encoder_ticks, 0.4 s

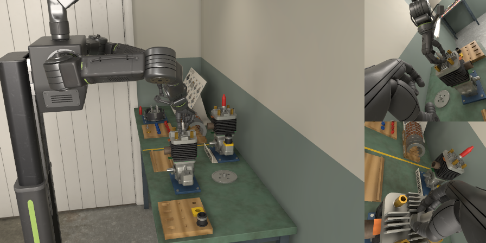R joints 99 25 -122 106 65 -33 45, 481 4 237, -5 -5 -100, 61 79 -7, 14, tips 14 25 104, 20 51 104, 6 53 105, -8 33 50, -18 33 45. L joints 76 80 -90 114 128 -38 -60, 448 229 313, 12 -29 -95, -35 88 -31, 18, tips 14 -18 90, 14 -60 91, 5 -36 62, -8 -34 55, -18 -32 50. Torso joints 854. Base. Camera 230 -1392 776, 17 93 -34, 98 -18 -2
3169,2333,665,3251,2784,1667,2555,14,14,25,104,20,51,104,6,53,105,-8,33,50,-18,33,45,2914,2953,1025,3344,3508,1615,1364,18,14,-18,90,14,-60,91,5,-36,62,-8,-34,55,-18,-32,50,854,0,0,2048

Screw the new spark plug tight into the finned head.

3086,2256,761,3285,2590,1221,3235,0,14,40,99,19,44,102,5,44,102,-8,34,48,-18,34,43,2935,2953,998,3344,3514,1621,1357,18,14,-18,90,14,-60,91,5,-37,62,-8,-34,55,-17,-33,50,856,0,0,2048
